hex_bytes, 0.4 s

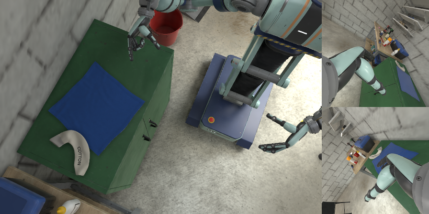R -69 907 471, 37 34 -86, -92 29 -28, 70, tips 15 -11 123, 15 105 124, 6 43 74, -10 40 66. L 380 935 165, -88 36 32, 26 -19 95, 96, tips 15 12 123, 21 -106 124, 4 -106 125, -13 -107 122. Camera 2058, -1 96 27, 100 1 0

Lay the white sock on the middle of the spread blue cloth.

93BB329B5A275986754ED80383280980A7BE80C800800800800800800800800800800800800000800800800800800800800800800800800800
